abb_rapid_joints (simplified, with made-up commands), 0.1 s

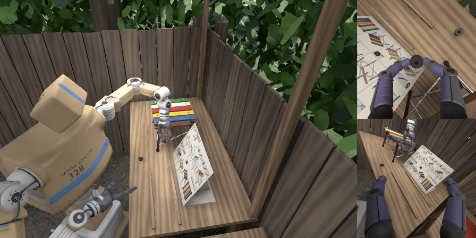R joints 21 39 -38 141 -41 -17 126, 274 2 292, 23 95 -22, 91 -13 39, 126, tips 0 -74 146, 0 74 147. L joints 85 92 -82 108 -78 17 92, 286 463 194, 12 -34 -93, -95 24 -21, 24, tips 0 21 146, 0 -20 146. Torso joints 506. Base. Camera 725 -501 1151, -27 75 -60, 94 34 1
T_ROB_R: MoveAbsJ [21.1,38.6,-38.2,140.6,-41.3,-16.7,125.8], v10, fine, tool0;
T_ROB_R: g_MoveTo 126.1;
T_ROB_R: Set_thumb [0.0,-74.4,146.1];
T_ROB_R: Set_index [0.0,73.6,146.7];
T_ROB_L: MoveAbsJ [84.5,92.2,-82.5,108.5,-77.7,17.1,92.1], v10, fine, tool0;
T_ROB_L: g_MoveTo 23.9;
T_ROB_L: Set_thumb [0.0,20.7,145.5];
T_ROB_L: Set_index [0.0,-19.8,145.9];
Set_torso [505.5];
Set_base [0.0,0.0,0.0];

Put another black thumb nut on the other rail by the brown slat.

T_ROB_R: MoveAbsJ [21.1,38.6,-38.2,140.6,-41.3,-16.7,125.9], v10, fine, tool0;
T_ROB_L: MoveAbsJ [86.1,93.8,-79.8,107.9,-83.8,17.0,92.4], v200, fine, tool0;
T_ROB_L: g_MoveTo 9.4;
T_ROB_L: Set_thumb [0.0,11.5,142.0];
T_ROB_L: Set_index [0.0,-4.8,140.8];
Set_base [0.0,-0.1,0.0];
